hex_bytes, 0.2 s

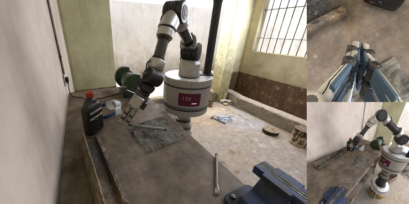R -132 405 678, -52 85 -1, 19 12 97, 2. Camera 1392, 1 41 91, 100 -2 0

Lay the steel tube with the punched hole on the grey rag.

7208537B884C7EE655FFF
